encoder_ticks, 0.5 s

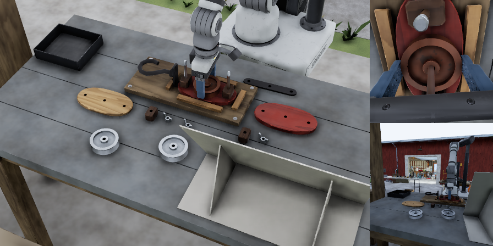R joints -4 10 128 0 42 -95, 442 29 871, 0 0 -100, 98 17 0, 79. Torso joints 387. Base. Camera 1413 615 1932, -56 -39 -73, -53 84 -4
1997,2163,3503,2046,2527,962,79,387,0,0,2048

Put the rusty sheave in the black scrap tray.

1997,2123,3478,2046,2592,962,67,387,0,0,2048
